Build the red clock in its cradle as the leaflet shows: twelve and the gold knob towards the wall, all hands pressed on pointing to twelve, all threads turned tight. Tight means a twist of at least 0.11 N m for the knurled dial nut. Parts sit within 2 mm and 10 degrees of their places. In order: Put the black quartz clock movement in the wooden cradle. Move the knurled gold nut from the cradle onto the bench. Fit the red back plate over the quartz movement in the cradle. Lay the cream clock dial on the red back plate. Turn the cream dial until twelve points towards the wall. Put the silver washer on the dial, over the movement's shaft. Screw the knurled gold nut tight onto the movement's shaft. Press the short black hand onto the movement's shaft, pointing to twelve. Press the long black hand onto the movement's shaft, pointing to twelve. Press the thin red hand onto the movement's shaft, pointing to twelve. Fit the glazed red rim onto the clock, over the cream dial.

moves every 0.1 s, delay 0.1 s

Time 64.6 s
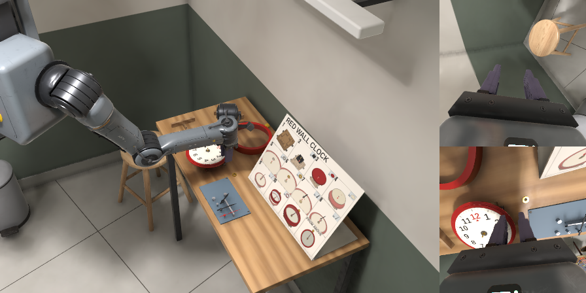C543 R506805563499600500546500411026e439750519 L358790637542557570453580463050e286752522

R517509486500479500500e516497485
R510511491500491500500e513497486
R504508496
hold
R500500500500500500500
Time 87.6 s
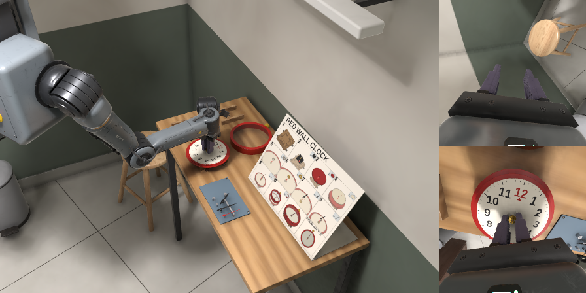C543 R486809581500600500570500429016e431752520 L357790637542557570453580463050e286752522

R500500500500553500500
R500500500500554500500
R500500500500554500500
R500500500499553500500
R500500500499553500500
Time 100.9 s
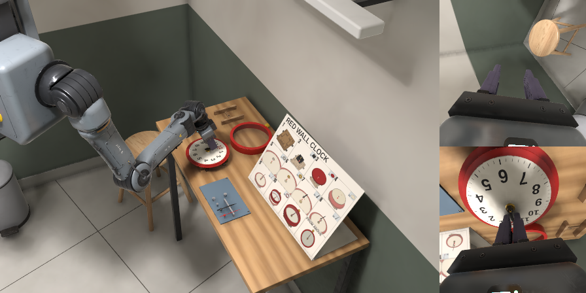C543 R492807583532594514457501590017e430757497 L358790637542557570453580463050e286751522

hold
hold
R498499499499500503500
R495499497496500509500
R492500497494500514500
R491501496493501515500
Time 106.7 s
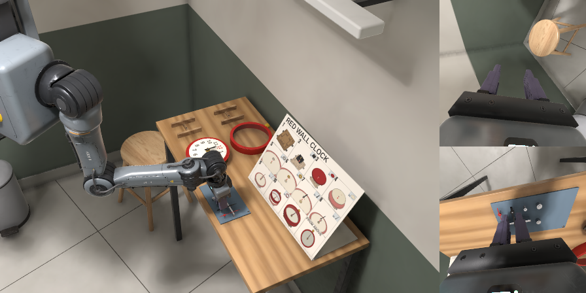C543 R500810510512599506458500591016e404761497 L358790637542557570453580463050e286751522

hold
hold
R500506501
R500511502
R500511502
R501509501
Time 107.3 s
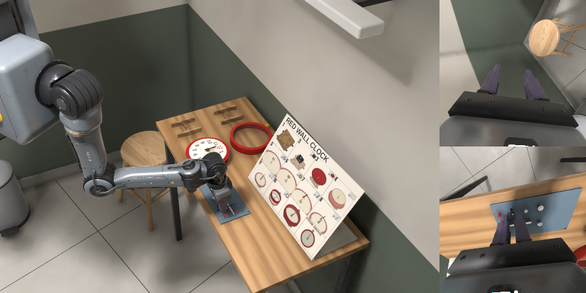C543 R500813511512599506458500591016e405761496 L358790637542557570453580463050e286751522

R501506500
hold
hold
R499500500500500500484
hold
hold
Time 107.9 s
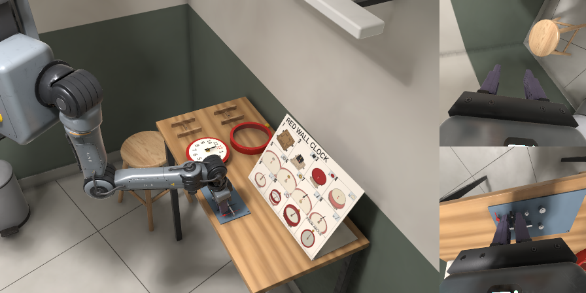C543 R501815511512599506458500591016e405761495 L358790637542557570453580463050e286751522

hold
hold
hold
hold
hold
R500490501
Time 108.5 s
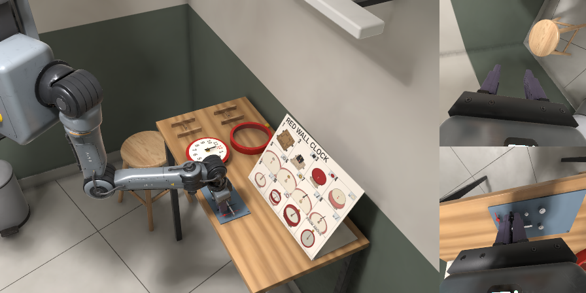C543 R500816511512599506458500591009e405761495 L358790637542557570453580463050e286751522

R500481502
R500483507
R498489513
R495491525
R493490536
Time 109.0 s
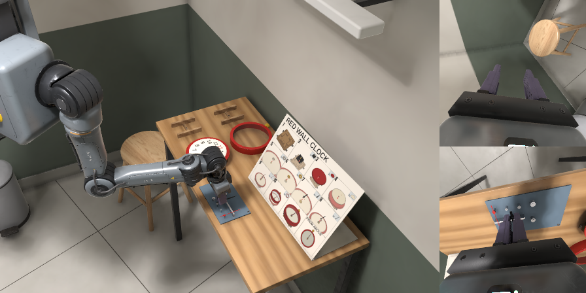C543 R500808515512599506458500591009e405761496 L358790637542557570453580463050e286751522

R491490545
R490490550
R490491552
R490493552
R490495552
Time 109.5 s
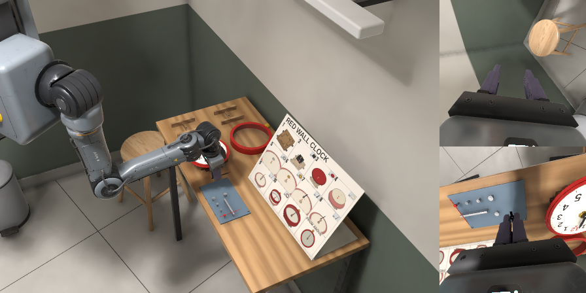C543 R495803541512599505458501591009e409761495 L358790637542557570453580463050e286751522

R490497553
R490499553
R490500552
R491500547
R492501540
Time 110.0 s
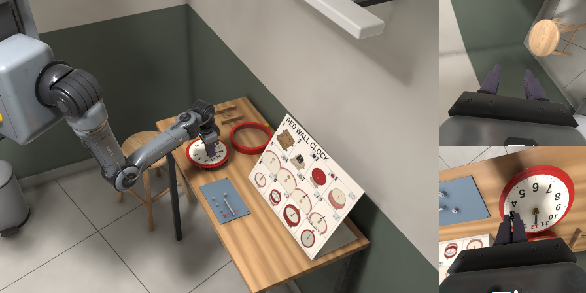C543 R489802570512599505458501591009e420759501 L358790637542557570453580463050e286751522

R494503529
R497506517
R499505507
hold
hold
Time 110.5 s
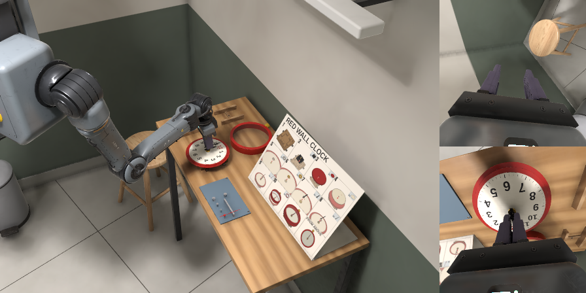C543 R487804581512599506458500591009e425757508 L358790637542557570453580463050e286751522

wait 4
R500502500500499500500
R499504500
hold
R500501500
hold
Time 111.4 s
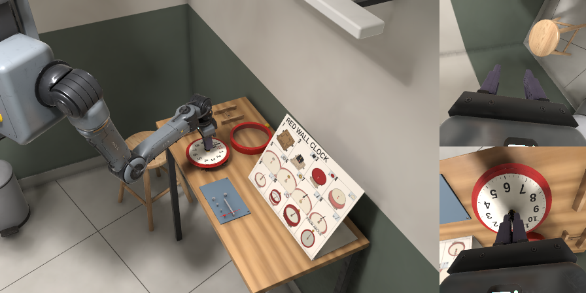C543 R487805581512599506457500590009e424758507 L358790637542557570453580463050e286751522

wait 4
R501500500
hold
hold
hold
R500503500
R500506500
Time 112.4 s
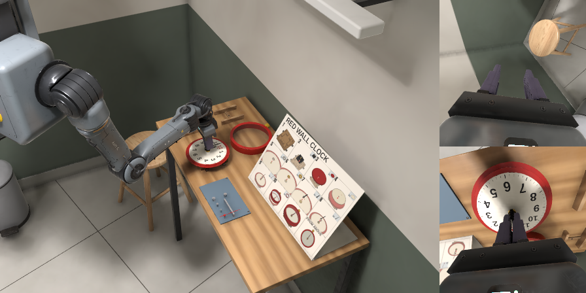C543 R488805581512599506457500590009e424757508 L358790637542557570453580463050e286751522

hold
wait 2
R500505499
R500508499
R500511499
R500513500
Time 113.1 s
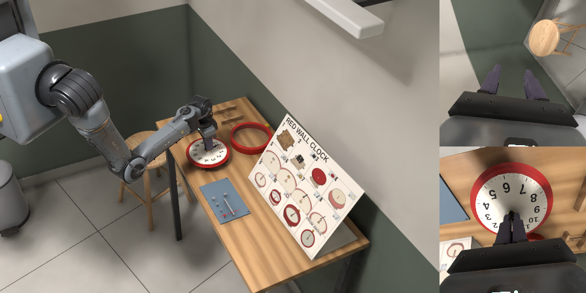C543 R488807581512599506457500590009e424757507 L358790637542557570453580463050e286751522

hold
R499511499500500500500
R499506499
R499501499500500500510
R500500499500500500507
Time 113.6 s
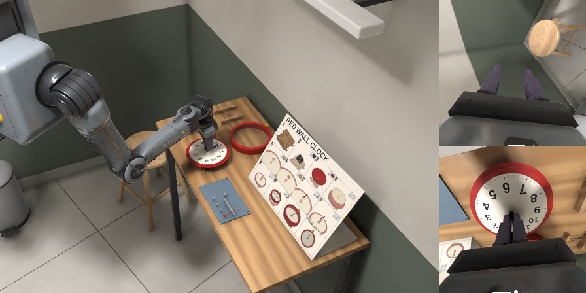C543 R488807581512599506457500590009e424757508 L358790637542557570453580463050e286751522

R500499500
hold
hold
R500500500
hold
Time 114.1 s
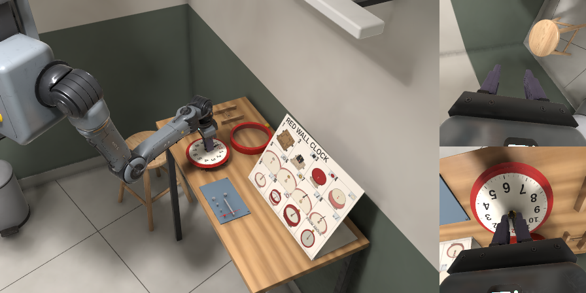C543 R488807581512599506457500590016e424758508 L358790637542557570453580463050e286752522

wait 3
R500492499
R500486498
R502488493
R503495485
R505499473
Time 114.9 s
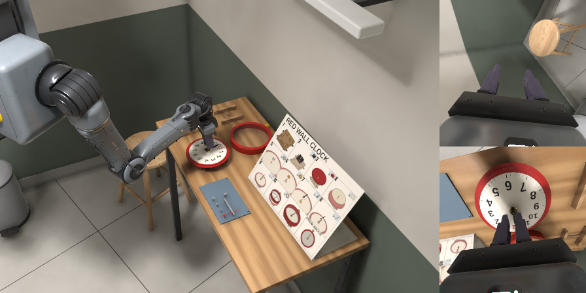C543 R488802580512599506457500590016e424758507 L358790637542557570453580463050e286751522

R507500463499500500500
R510500456
R511501452
R511502450
R510503449499500499500e483503489
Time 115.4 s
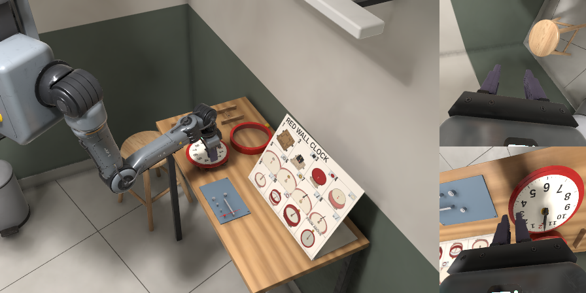C543 R492802559512599505457500590016e417760499 L358790637542557570453580463050e286751522

R511503450
R511504450
R511505450499501500500
R511505450
R511505450499500499500
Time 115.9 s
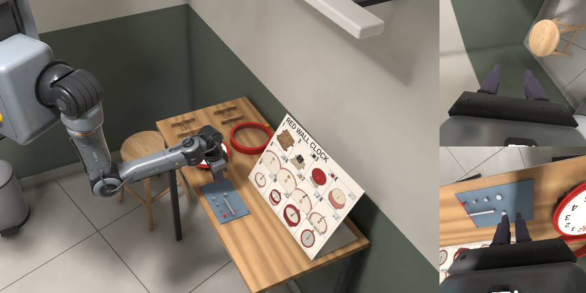C543 R498804531513599504457501590016e408761495 L358790637542557570453580463050e286752522

R510505453
R509506459
R507506467
R505509477
R503512486
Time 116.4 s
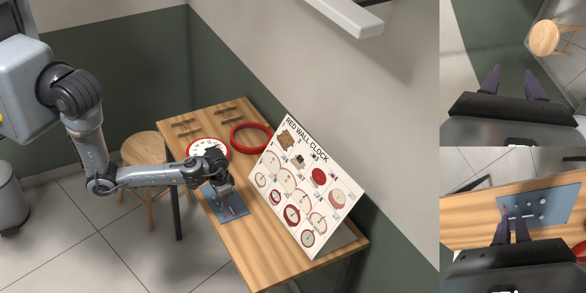C543 R503807507513599504457502590016e407761497 L358790637542557570453580463050e286752522

R501509494
R500503498
hold
hold
hold
R500505501
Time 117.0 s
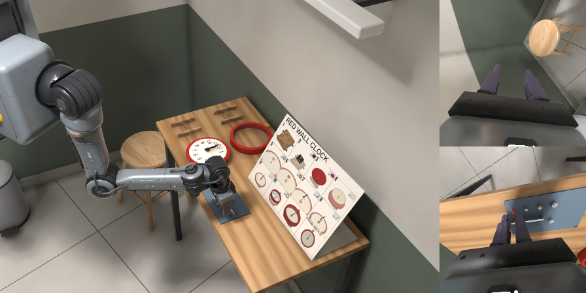C543 R503811504513599504457503590016e407761495 L358790637542557570453580463050e286752522

R500511502
R501512502
R502509501
R501505500
hold
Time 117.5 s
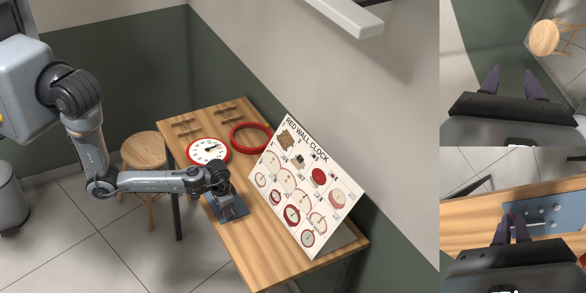C543 R504815504513599504457503590016e407761493 L358790637542557570453580463050e286752522

hold
R500500500500501500484
hold
hold
hold
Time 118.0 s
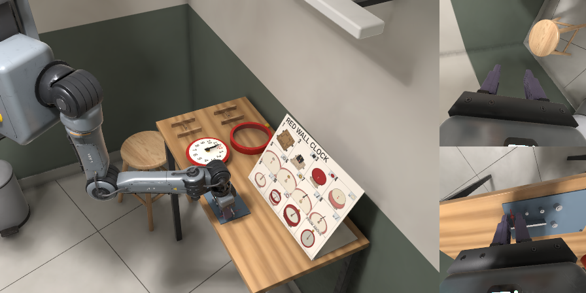C543 R504815504513599503458503591015e407761493 L358790637542557570453580463050e286752522

hold
hold
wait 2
R500491500
R500482501
R499483505
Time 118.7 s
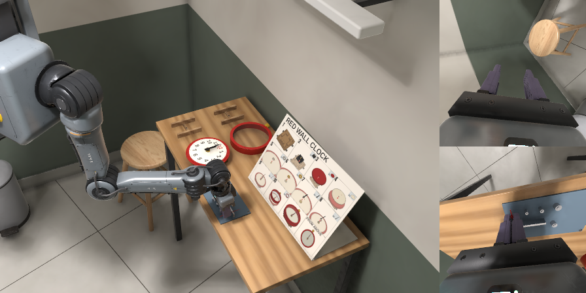C543 R504814504514599503458503591007e407761494 L358790637542557570453580463050e286752522

R498489511
R495492522
R493492532
R491491542
R490490547501500500500
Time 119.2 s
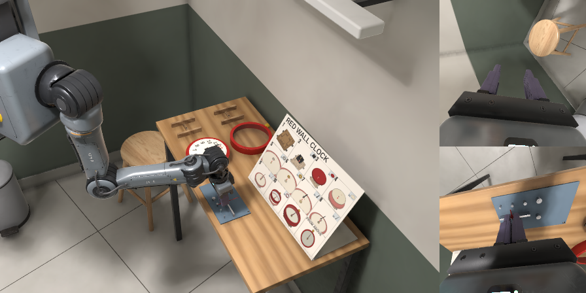C543 R502807514514599503458503591007e407761495 L358790637542557570453580463050e286752522

R489491549
R489493550501500501500
R490494550
R490495550
R489497550501500500500
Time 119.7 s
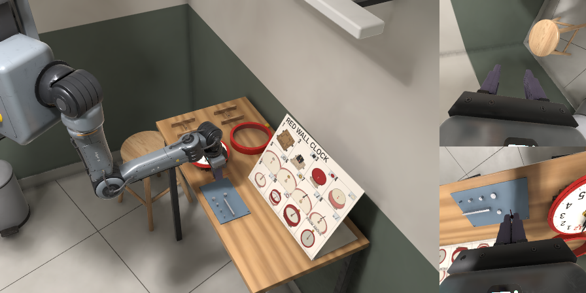C543 R496803540513599504458502591007e411761495 L358790637542557570453580463050e286752522

R489499550
R489500550502500501500
R489500550
R490501546
R492501538
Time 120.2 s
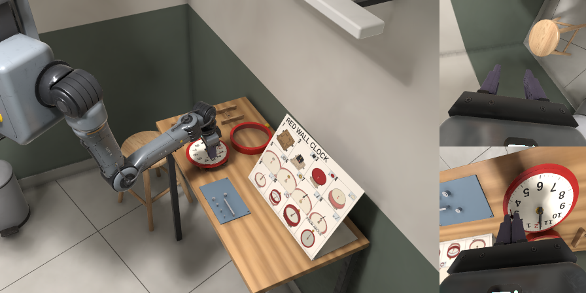C543 R490802568512599505458500591007e420759502 L358790637542557570453580463050e286752522

R494503527
R496506516
R498505507
hold
hold
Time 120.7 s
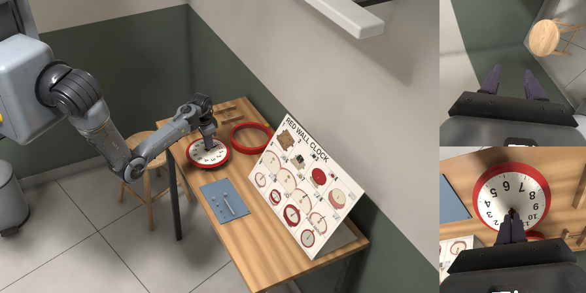C543 R488804581512599506458500591007e424757508 L358790637542557570453580463050e286752522

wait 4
R500501500
R500502500
hold
hold
hold
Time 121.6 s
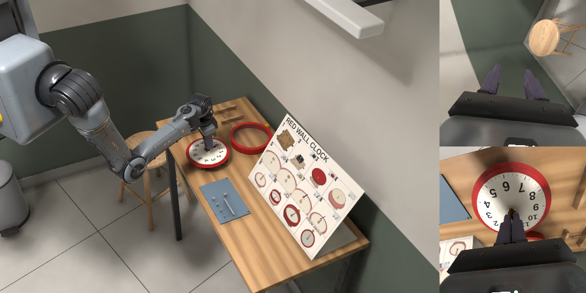C543 R488805581512599506458500591007e424758508 L358790637542557570453580463050e286752522

R500502500
R500504500
hold
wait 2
R500505500
R500508500
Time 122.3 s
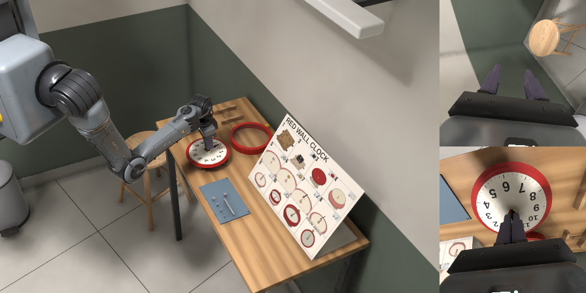C543 R488805581512599506458500591007e424758508 L358790637542557570453580463050e286752522

R500510500
R500512499
R500513499
R500511499
R499506499
R500501499500501500510
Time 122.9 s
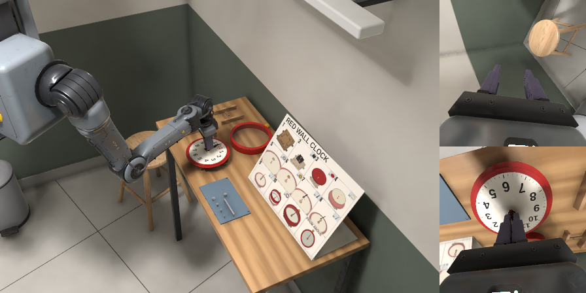C543 R488806581512599506458500591007e424757508 L358790637542557570453580463050e286751522

R500499499500501500507
hold
hold
hold
hold
